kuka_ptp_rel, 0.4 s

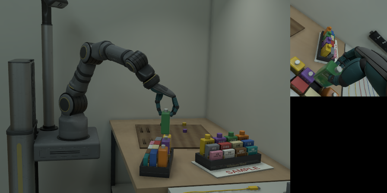R joints 46 22 -18 78 41 61 -57, 395 -381 208, 4 8 -100, 96 -29 1, 26, tips 13 19 105, 17 58 105, 3 58 105. Torso joints 517. Base. Camera 70 -1605 470, 19 97 -16, 98 -19 2

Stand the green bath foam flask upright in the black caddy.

PTP_REL {A1 1.01, A2 1.49, A3 0.37, A4 1.77, A5 1.50, A6 -2.56, A7 -2.51}
GRIP(11.4)
